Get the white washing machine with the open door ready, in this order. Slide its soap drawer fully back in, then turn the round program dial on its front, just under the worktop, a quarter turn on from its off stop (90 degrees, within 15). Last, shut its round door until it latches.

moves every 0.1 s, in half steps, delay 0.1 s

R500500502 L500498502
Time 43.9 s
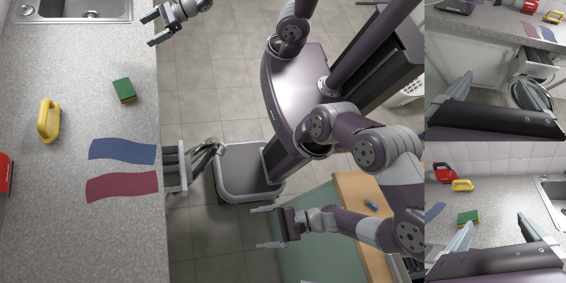C565 R455664429415547474466490594094e541579433 L556699266413549491489498599094e609603257

R502500500 L499498504
R505502497502498498500 L496500509502498498460
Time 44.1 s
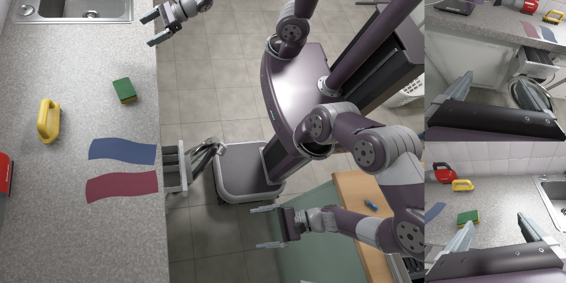C565 R455664428415547474466490594094e541579433 L556699266413549491488497599094e609603257

R512510491506496490500 L487504523507496494460
R520518481512492481500 L473508545512496489460
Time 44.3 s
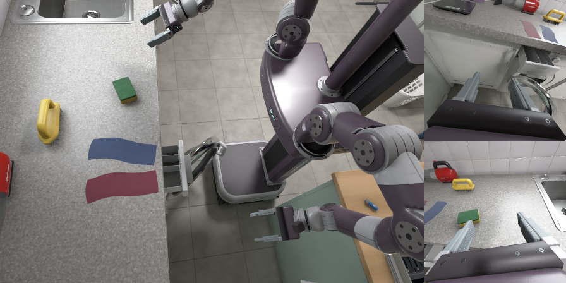C565 R457665427417550474464489593094e541578432 L554700268414551491487495599054e607603257

R525524476517490476500 L464510559513496483460
R529528475519488473500 L462512568511500477475
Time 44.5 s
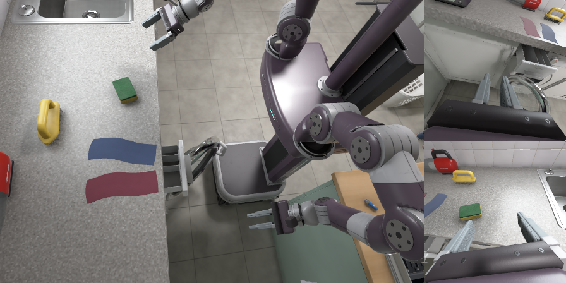C565 R460668425423559475460487591094e542576430 L550701275418557493485491598014e599602257

R531530473523488473500 L462512568505506476500
R533528472525488474500 L463510565502512479500
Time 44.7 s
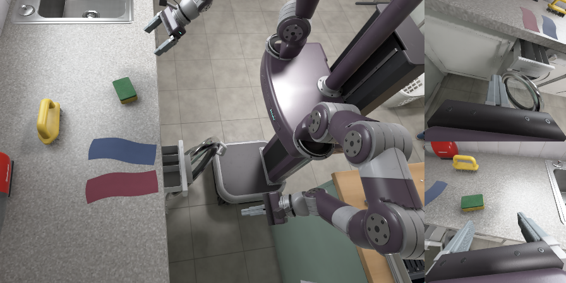C565 R462670422429566476456485588094e542576429 L547702280422563495485490598000e594601258

R533526472526488478500 L468508560498516480500
R533526474528488479500 L472506557494516483500
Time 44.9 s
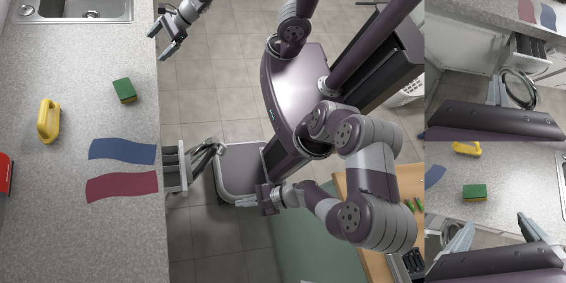C565 R466674418438576481449479583094e542574425 L542704288429570500491491599000e576599262

R531524475531490483500 L471506553491518486500
R532524477532490487500 L472506549489520488500
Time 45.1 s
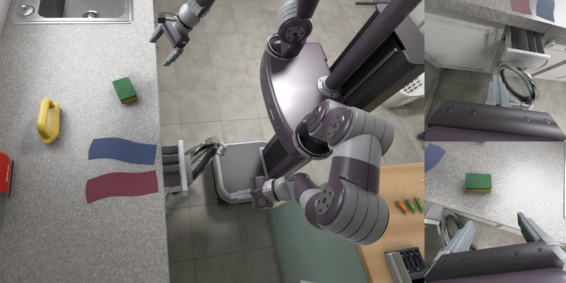C565 R470677416444582488444473578094e543574421 L539705294433574502497495600000e565598268

R532524477532488489500 L474506549490520490500
R532522477533488491500 L474504549488520490500
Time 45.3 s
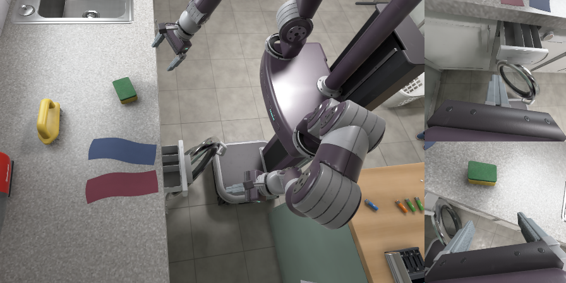C565 R473680413448585496439466572094e547577418 L535706299436577504505499600000e555598275

R530520477533488493500 L474504549486520493500
R528520479534486497500e525530474 L472504549487518495500e460500542
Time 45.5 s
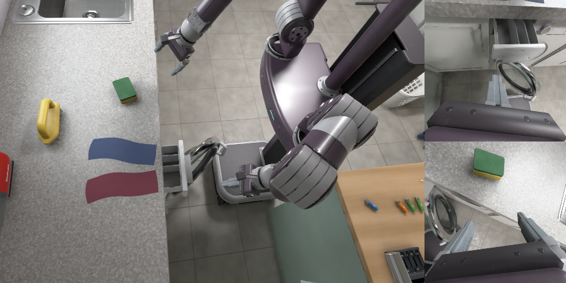C565 R476682410450586505435459564094e551581415 L532706304439579504513504599000e547597283

R528518479535486501500 L470504550487518497500
R526518478533486503500e509518474 L468504550483516498500
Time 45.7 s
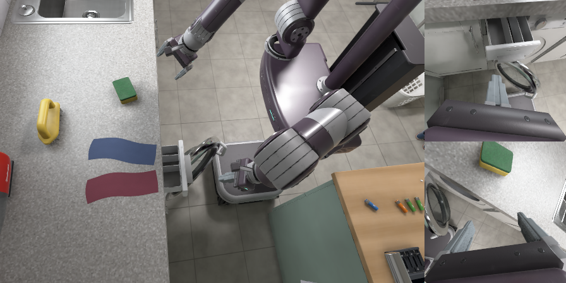C565 R478684409450586512433452556094e552582414 L530707308440580506518507598000e544597286

R524516478532486505500 L468504552484516501500
R524518478530484506500e499516469 L468504550486516503500
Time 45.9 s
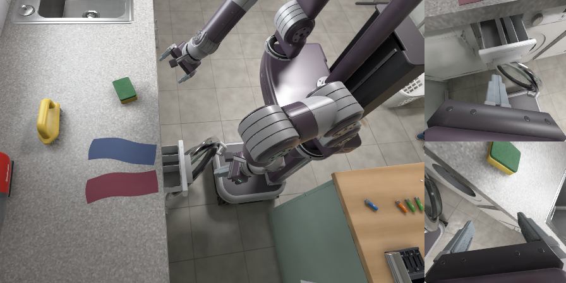C565 R481686406447583520431445546094e554585411 L526708313441581504524513596000e537597298

R524516476530484508500e495514466 L468504552486514503500
R524514476529484510500e495518466 L466504552489512505500
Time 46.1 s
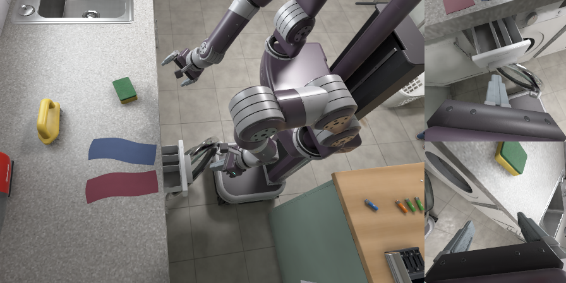C565 R483688404444578526430438535094e554587408 L522708319441581503530519594000e532597309

R520512481525484511500e500518471 L473502545491508504500
R515508484516488509500 L479500535493506506500
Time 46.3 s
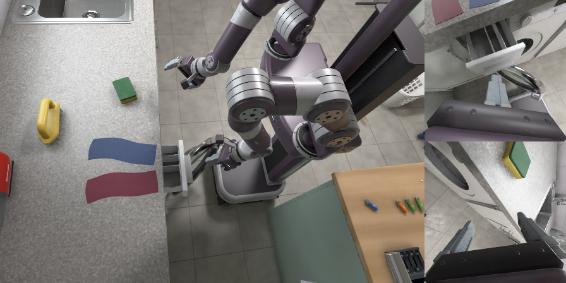C565 R486690401438571532431431521094e553590402 L518709325440580501533524591000e529598324

R508504490510494506500 L488500521
L498500509
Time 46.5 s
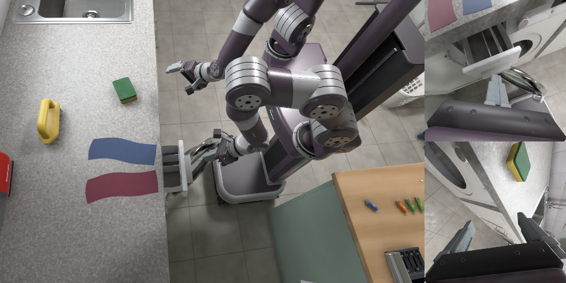C565 R487691400435569533432428516094e553591400 L516709328438579501534526590000e529598328

hold
hold
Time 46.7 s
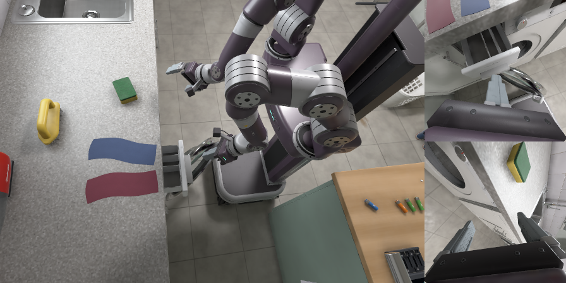C565 R487691400435568533432428516094e553591400 L516709328438579501534526590000e529598329

R504498501
hold
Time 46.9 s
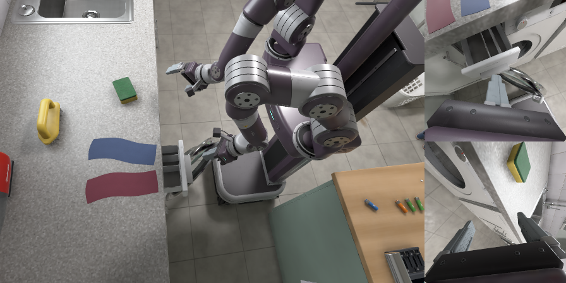C565 R487691400435568533432428516094e553591400 L516709328438579501534526590000e529599329

L502498500498500500500
L502496500
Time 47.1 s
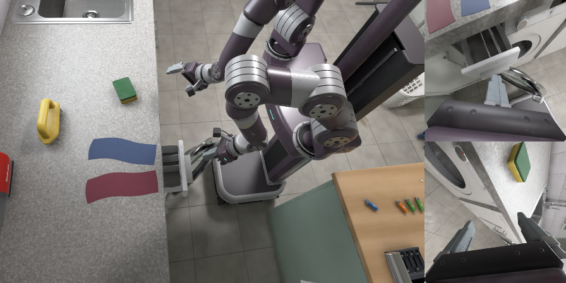C565 R487691400435568533432428516094e554591400 L516709328438579501534526590000e529599329

hold
hold
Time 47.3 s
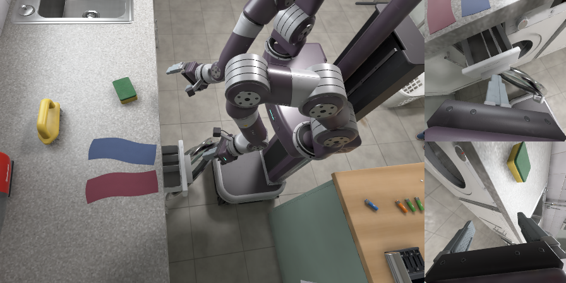C565 R487691400435568533432428516094e553591400 L516709328438579501534526590000e529598329

hold
R502502500 L502502502
R502512500e498512500 L502514502e502514498
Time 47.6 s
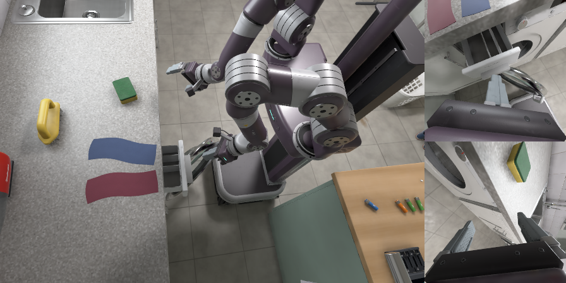C565 R487691400435568533432428516094e553591400 L516709328438579501534526590000e529598329

R502526502e500528500 L502528500e503528497
R502540502e500540502 L502538500e502538498
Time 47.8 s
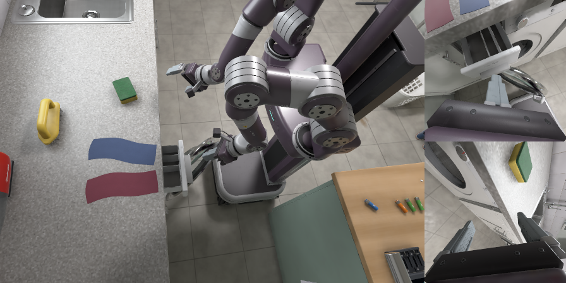C565 R487693400435569533432428516094e553592400 L516712328438579501535526590000e529600329

R500548500e498548500 L502548502e498550498
R500554500e498552498 L502554502e496556499
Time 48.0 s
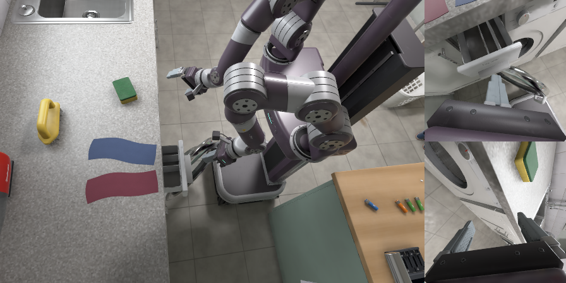C565 R487700400435569533432428516094e553600400 L516718328438579501535526590000e529607329

R502550502e498550498 L502550500e498552498
R504546501e500546500 L502546500e498546498
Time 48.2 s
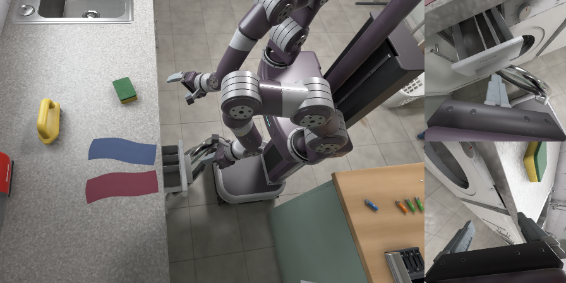C565 R487704400435569533432428516094e553603400 L516723328438579501535526590000e529611329

R504540499e500542502 L502540502e500542498
R502540500e500542500 L502540502e500540498
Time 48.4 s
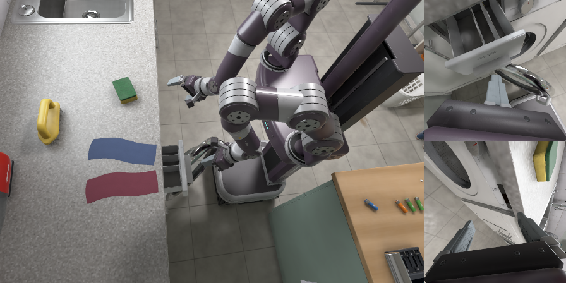C565 R487709400435568533432428516094e553608400 L516728328438579501535526590000e529616329

R500540500e500542500 L502540502e500540498
R500540502e500540502 L502540500e500540498
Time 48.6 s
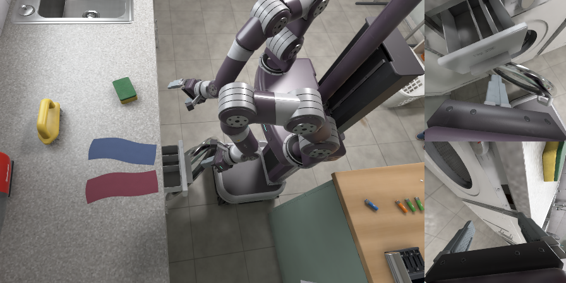C565 R487715399435568533432428516094e553615400 L516734328438579501535526590000e529623329

R502538502e500538502 L502538500500500500500e500538498
R504534499e502536502 L502534502e502536498
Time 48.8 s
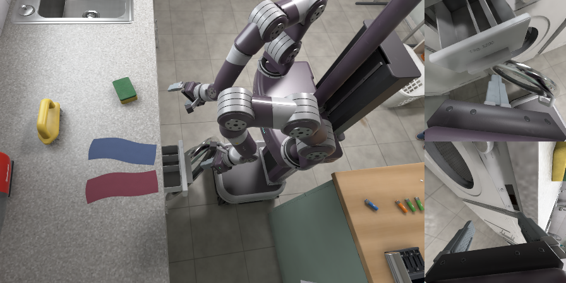C565 R487719400435569533432428516094e553617400 L516737328438579501535526590000e529625329

R502524500e505528503 L502524502e506524499
R502512502e503514503 L502512500e506510499
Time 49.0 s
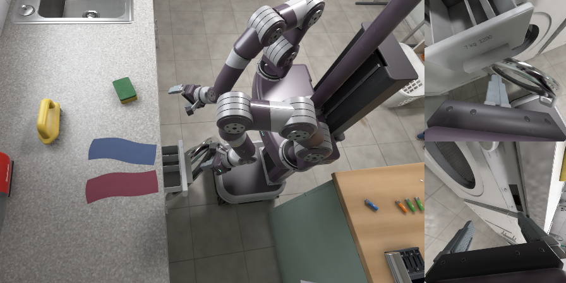C565 R487722400435569533432428516094e553622400 L516741328438579501535526590000e529629329

hold
R500498500
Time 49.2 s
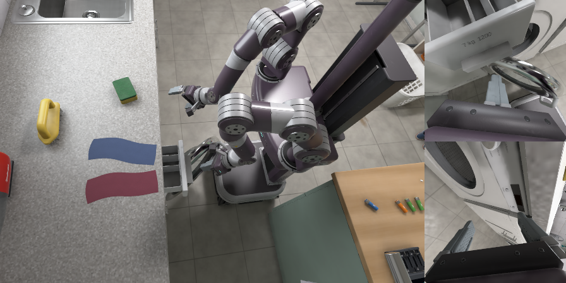C565 R487723400435568533432428516094e553624400 L517742328438579501535526590000e530631329

hold
R502500500
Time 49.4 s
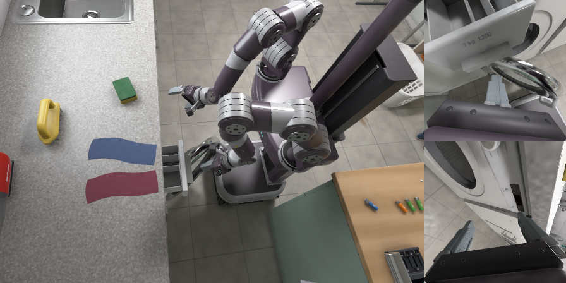C565 R487723400435568533432428516094e553623400 L517742328438579501535526590000e530630329

hold
R502500500500498502500 L498498500
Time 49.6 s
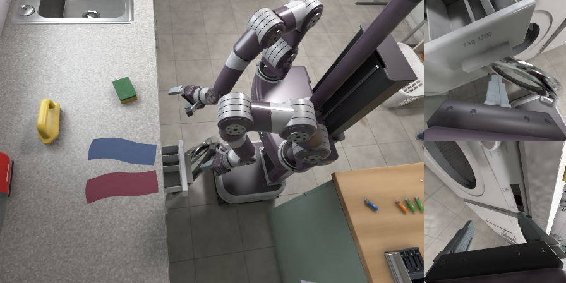C565 R487723400435569533432428516094e553623400 L516742328438579501535526590000e530631329

R501500496502496502500 L494500499500500502500
R499504488510492506500e492510483 L479504496499500506500
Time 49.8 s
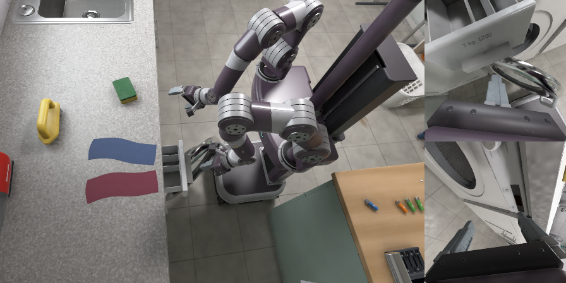C565 R487723399434568532433428515094e553624400 L516742328438579501535526590000e530630329

R498508482517486513500e485520468 L462508494500498510500
R495512477520482516500e481530459 L447508491501496516500
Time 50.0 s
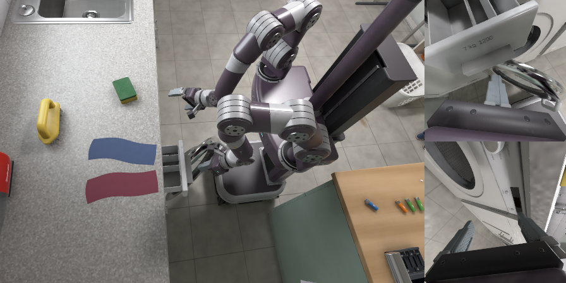C565 R487724398431564533434425509094e553625399 L513743327436577501534527590000e529631328

R494514473520480518500 L439508491500496518500
R496514470519480520500e487542460 L432504490500498520500
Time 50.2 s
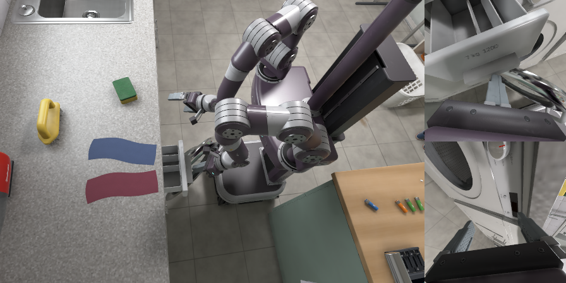C565 R486726395425557533439421498094e550628394 L506744326431573500530529591000e528634327

R497514468517478521500 L428500491501498522500
R497514466513476524500 L426498491499498523500
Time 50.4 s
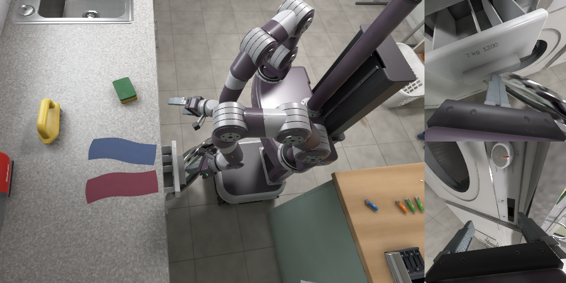C565 R485727392418549531446417488094e549632390 L499744325426567499527531591000e527637326

R495514466509476525500 L426498491499498523500
R497514466506476525500 L428498491499498523500
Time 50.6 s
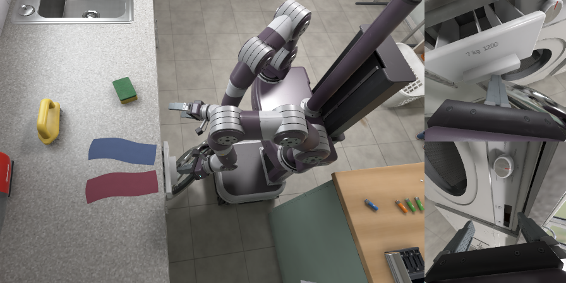C565 R484729387410538523457412478094e549641386 L488745324419559498523534591000e525642325

R498516464504474526500 L431498493499498523500
R498518462500474527500 L437498493500498520500
